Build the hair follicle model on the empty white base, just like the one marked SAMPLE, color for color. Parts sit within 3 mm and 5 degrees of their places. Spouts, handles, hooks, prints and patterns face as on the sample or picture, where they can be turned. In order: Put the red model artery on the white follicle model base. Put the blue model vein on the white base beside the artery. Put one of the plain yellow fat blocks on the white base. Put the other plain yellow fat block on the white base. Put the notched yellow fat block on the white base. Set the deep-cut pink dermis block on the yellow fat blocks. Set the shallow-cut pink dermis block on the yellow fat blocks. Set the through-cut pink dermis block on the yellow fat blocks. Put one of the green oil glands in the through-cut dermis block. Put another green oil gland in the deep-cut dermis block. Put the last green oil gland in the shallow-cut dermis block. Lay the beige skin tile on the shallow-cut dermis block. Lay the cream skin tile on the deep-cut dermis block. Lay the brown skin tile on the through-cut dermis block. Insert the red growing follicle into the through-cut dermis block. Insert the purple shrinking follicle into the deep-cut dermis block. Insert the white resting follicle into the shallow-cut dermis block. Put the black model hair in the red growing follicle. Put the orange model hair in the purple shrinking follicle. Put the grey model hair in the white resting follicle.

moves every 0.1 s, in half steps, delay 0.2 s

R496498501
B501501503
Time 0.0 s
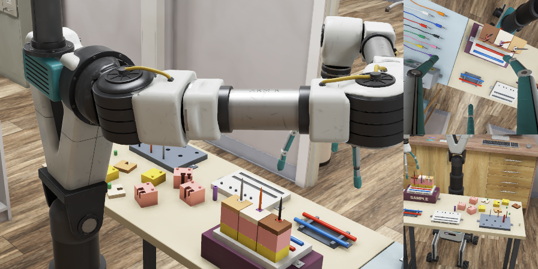C526 R575664554500600500442500581175t500404700i583548700m417548700e568593466

B502503512
R498498502 B504506524
B506509536
B508513547
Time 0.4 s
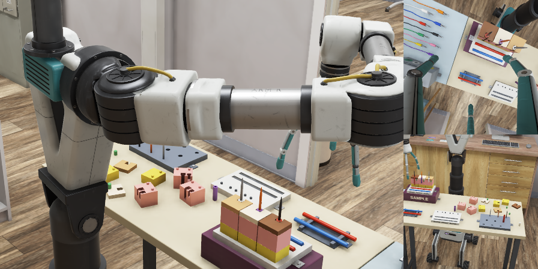C526 R574664557500600500440499580175t500404700i583548700m417548700e569593468

B510516558
B511518567
B512519574
B512520578
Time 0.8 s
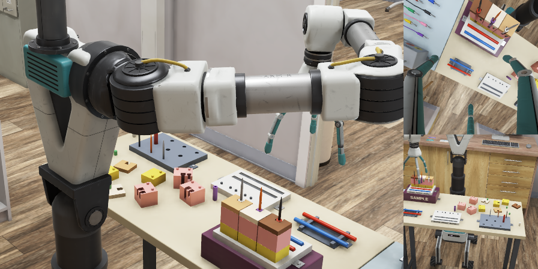C526 R568664582500600500429500571175t500404700i583548700m417548700e575593491

B513521581
B513522583
B513522583
B513521579
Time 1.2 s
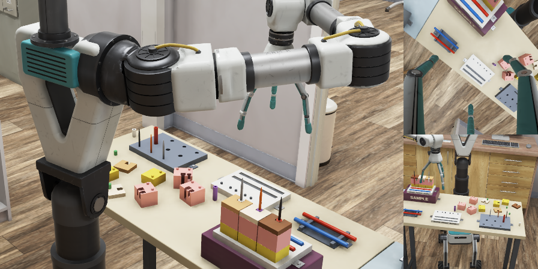C526 R548664623500600500414500551175t500404700i583548700m417548700e577593541

B512519574
B511518568
B510515560
B508513550
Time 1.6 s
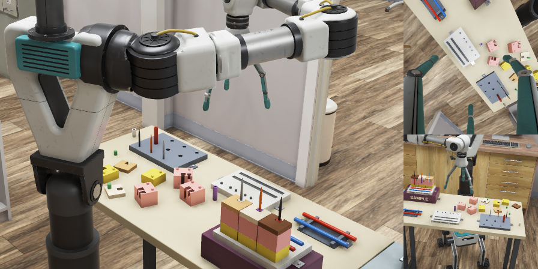C526 R526664651500600500406500533175t500404700i583548700m417548700e572593570

B506510538
B504507526
B503503514
hold
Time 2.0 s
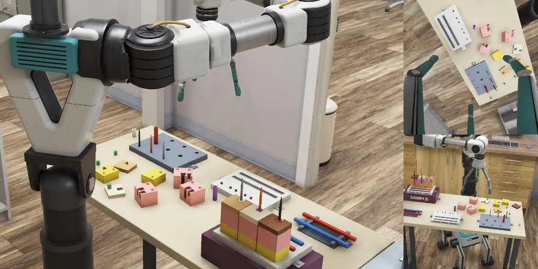C526 R508664667500600500402500521175t500404700i583548700m417548700e564593595

hold
hold
hold
hold
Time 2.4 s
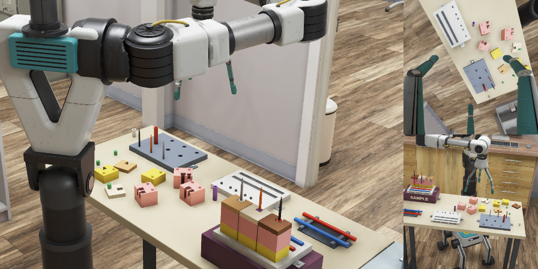C526 R507664668500600500402500519175t500404700i583548700m417548700e562593599

hold
hold
hold
hold
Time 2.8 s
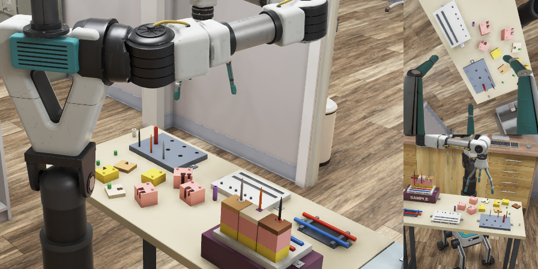C526 R506664668500600500402500519175t500404700i583548700m417548700e562593599

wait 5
R494496497
hold
hold
R496496497
hold
hold
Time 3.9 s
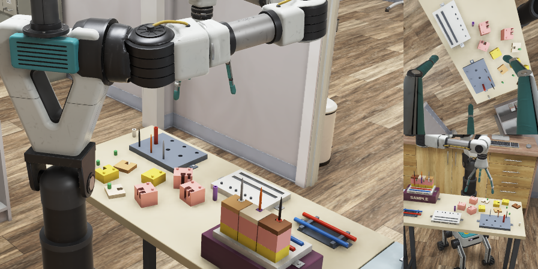C526 R506664668500600500402500519175t500404700i583548700m417548700e562593600

R506498489500498500500t500505500i495497500m505497500
R516498478500494500500t500511500i491495500m509495500
R537498460500488500500t500512500i490494500m510494500
R554496442500480500500t500511500i491495500m509495500
R576496423500474500500t500511500i490495500m510495500
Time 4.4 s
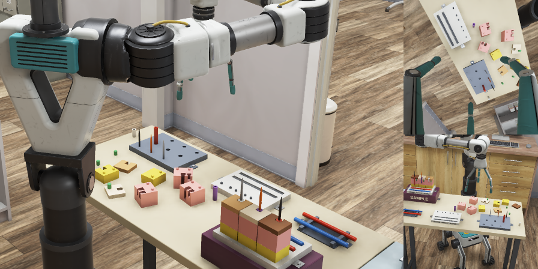C526 R507664666500600500402500517162t500413700i576544700m424544700e563593598

R588496409500470500500t500511500i491495500m509495500
R595498402500468500500t500511500i491494500m509494500
R596498400500466500500t500511500i491494500m509494500
R596498400500466498500t500511500i491494500m510494500
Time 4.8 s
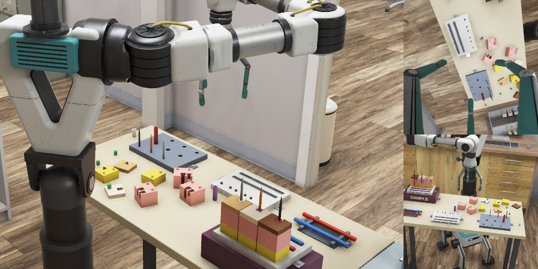C526 R522664652499600500400499501130t500429700i562536700m438536700e571596578

R596498400498466498500t500511500i490495500m510495500
R597504403498466498500t500511500i490495500m510495500
R597512403498466500500t500511500i490495500m510494500
R597532403498466500500t500512500i490494500m510494500
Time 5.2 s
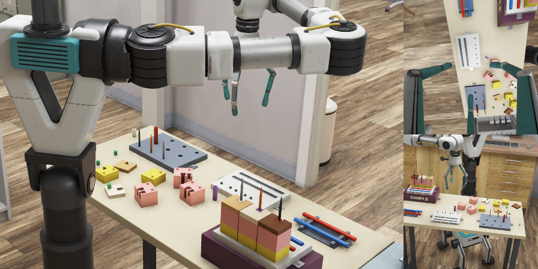C526 R537664638500600501401500483105t500442700i551530700m449530700e575599561

R598552401500466500500t500512500i490494500m510494500
R598578401500466498500t500512500i490494500m510494500e478528366
R596596400500466498500t500512500i490494500m511494500
R596610400500466498500t500512500i489494500m511494500
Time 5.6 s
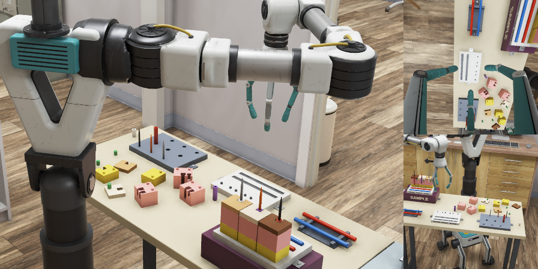C526 R553670622499600500406499465075t500458700i539522700m462522700e575603539

R598614401498466500500t500513500i489494500m511494500e464516399
R598616401500466498500t500506500i489494500m511494500e466514413
R595616402500468498500t500506500i495497500m505497500e468514424
R589618407500470498500i496497500m504498500e475508445
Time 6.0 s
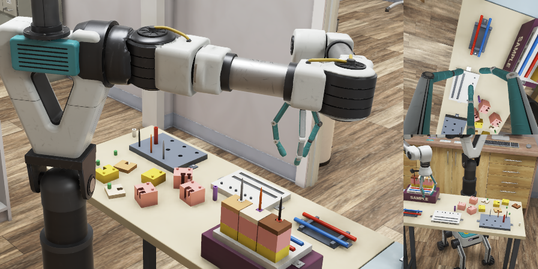C526 R570688606499600500415499447043t500474700i525515700m475514700e570606519

R581614414500472498500t500507498i494496498m506497498e482504462
R564602436500478498500t500501500i498499500m501499500e492502485
R544588455500484498500t500499500e498504498
R522564475m498501501
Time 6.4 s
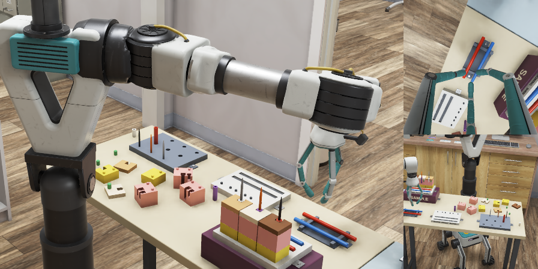C526 R586710590499600500426500433027t500481699i517510699m483510699e565608508

R508542489
R501522496
R496508499
hold
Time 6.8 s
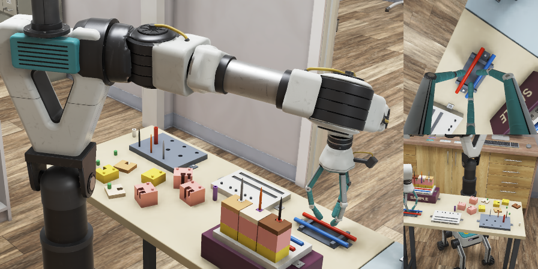C526 R590719587500600500429500430031t500478699i519511700m481511700e566608509

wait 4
R498496502
hold
hold
R497506504
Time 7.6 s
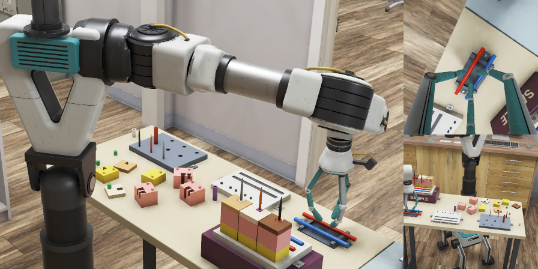C526 R590719587500600500429500430031t500478699i519511700m481511700e566608509

R497514506
R495520505
R498522502
R496518499
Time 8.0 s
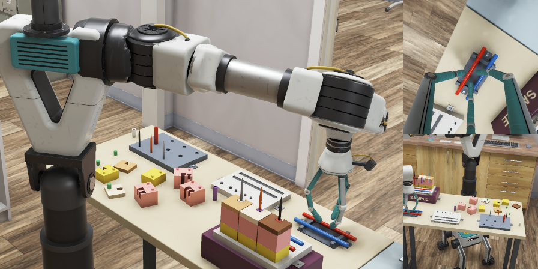C526 R590721588500600500429500430031t500478699i519511700m481511700e566608510

R498512500t500502500i497498500m503498500
R496506499t500505500i495497500m505497500
R498504500
Rt500505500i495497500m505497500
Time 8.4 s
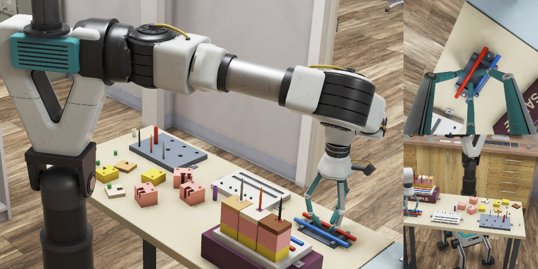C526 R590724588500600500429500430028t500480699i517510700m483510700e567608512

Rt500505500i496498500
Rt500503499i496498498m504498498
Rt500506497i491495496m509495496
Rt500510496i487492494m514492494
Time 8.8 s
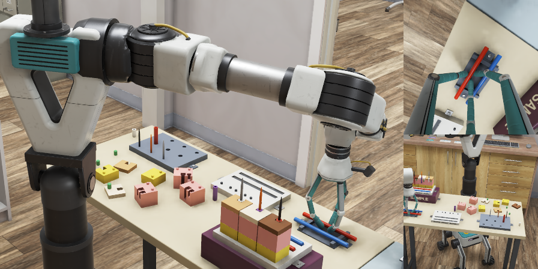C526 R590725588500600500429500430016t500485700i512507700m488507700e567608513

R496496499m511492496
Rt500510497i491492497m508493497
Ri493492497m506493497
Ri494492497m506492497
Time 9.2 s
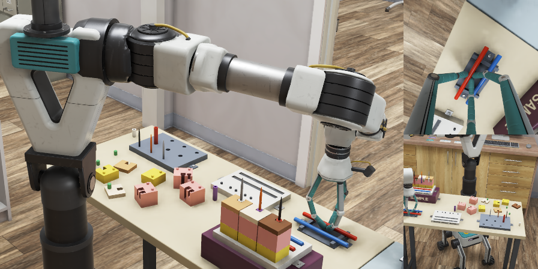C526 R590725588500600500429500430009t500486698i507506698m493506698e567608513

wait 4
Ri494491497m506491497
hold
hold
Rt500510497i490494496m510494496
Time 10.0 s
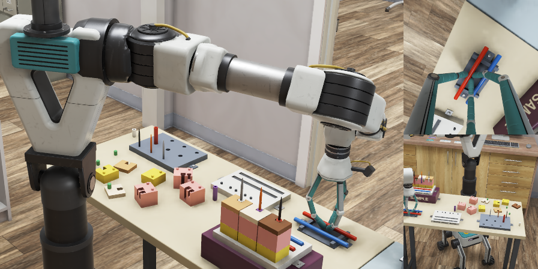C526 R590725588500600500429500430009t500486699i508505698m492505698e567608513

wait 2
R498492500
R496484499i492492496m508492496
R493468503
R488456508e495506491
R471450528
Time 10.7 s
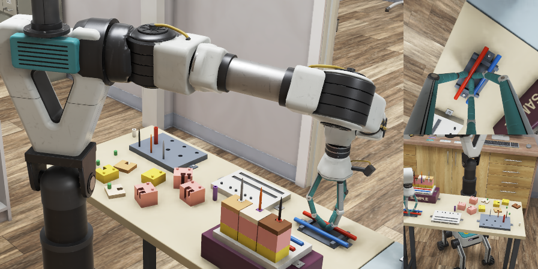C526 R590724588500600500429500430008t500486699i507506698m493506698e567608513

R453454549
R426464579
R406478600
R389488615
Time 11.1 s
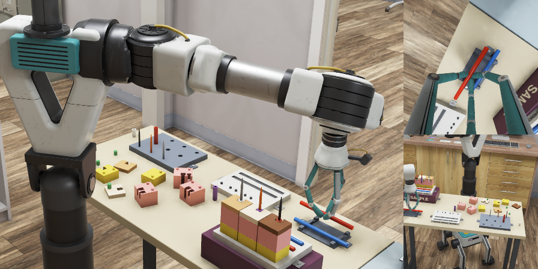C526 R586717592500600500429500430008t500486699i507506698m493506698e567608512

R382494622500498502500
R380496624
R380498624i493491496m507492496
R389498615
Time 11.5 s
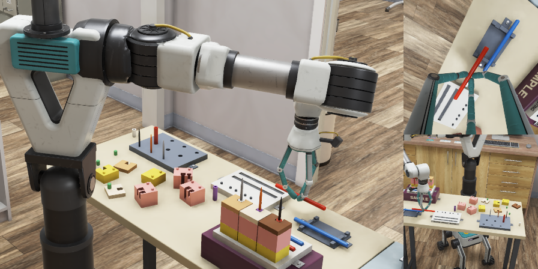C526 R568715612500600500429500430008t500486699i507506698m493506698e574607533

R402498601i491494496m508494496e507496629
R424504577e499496603
R447510552e498494571
R469518527
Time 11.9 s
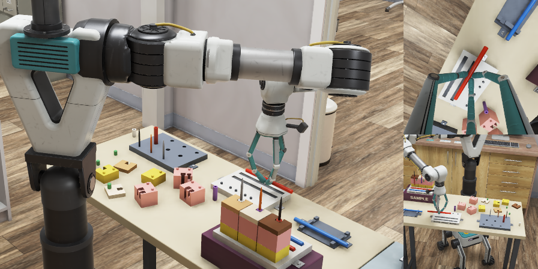C526 R552715629500600500429499429008t500486699i507505698m493505698e575606551

R484520510
R494514501
hold
R498500498
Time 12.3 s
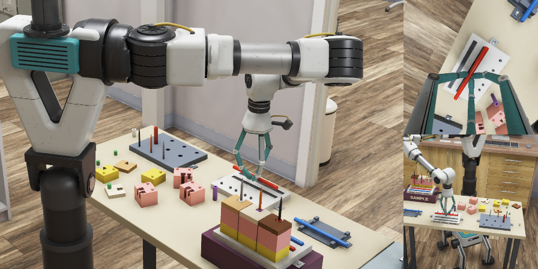C526 R545718636500600500429499429008t500486699i506506698m493506698e575606562

hold
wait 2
Ri493493496m508493496
R499498496
hold
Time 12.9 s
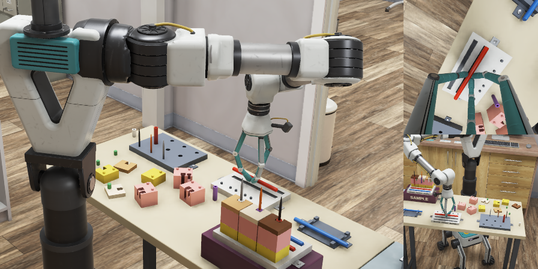C526 R545719636499600500429500429008t500486699i506506698m493506698e575606562

hold
hold
hold
hold
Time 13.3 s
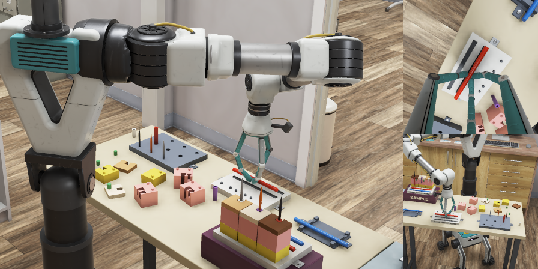C526 R545719635499600500429500429008t500486699i506506697m494506697e575606561

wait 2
R496506499500502498500
R494514499
R494518497
R496516497
R498510498
R498506498
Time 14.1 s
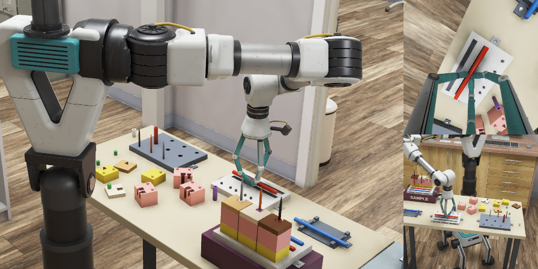C526 R545721636500600500429500430008t500486699i506506697m494506697e575607563

hold
hold
hold
Rt500507498i494495498m506495498
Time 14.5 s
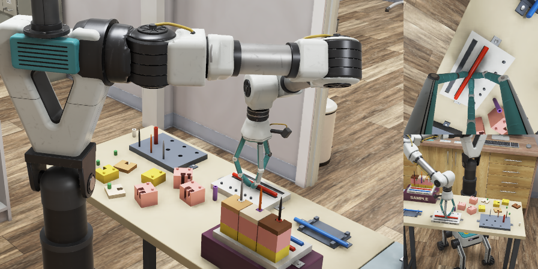C526 R545723635500600500429500430008t500486699i506506697m494506697e575607563

R496496499t500502499i498498499m502498499
Rt500499500i501500500m499500500
Rt500499500i501500500m499500500
Rt500499500i502501500m498501500
Rt500498500
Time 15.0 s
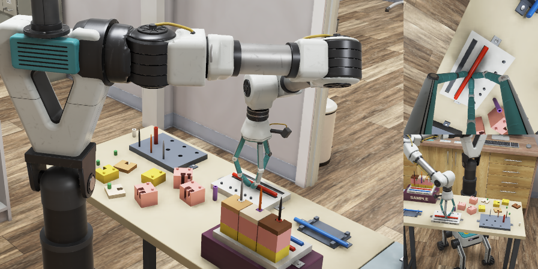C526 R545723636500600500429500430011t500484699i507506698m492506698e575607563

hold
Ri502501500m498501500
Ri505502501m495502501
Ri506502501
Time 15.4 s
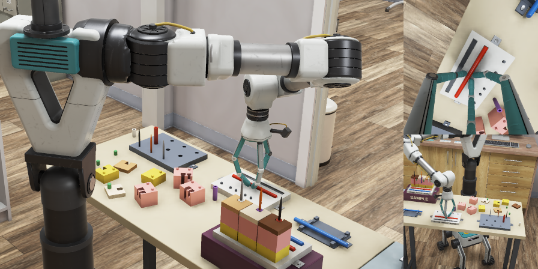C526 R545722636500600500429500430014t500482699i509507698m491507698e575607563

Rm496501501
R501490492t500500501i503500501m497500501
R509480481
R525468462
